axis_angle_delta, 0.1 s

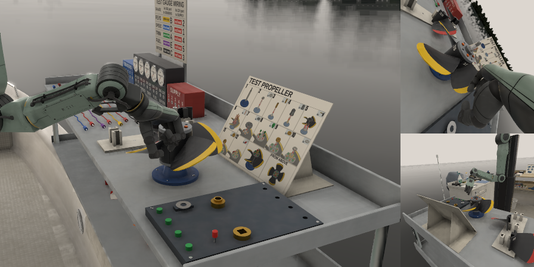R 486 -171 1023, 22 -24 -95, 86 51 7, 15, tips 22 32 129, 23 79 131, 8 52 89, -13 48 79. Base. Camera 69 -1185 1466, 43 84 -33, 89 -45 1

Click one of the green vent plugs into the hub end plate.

position: -1.4 -2.3 -1.8; rotation: -0.48 -0.32 0.82 4.9; gripper: 1.3; thumb: 0.0 0.0 0.0; index: 0.0 -0.2 -0.1; middle: 0.0 0.1 0.0; ring: 0.0 0.0 0.0
base: 0.0 0.0 0.0
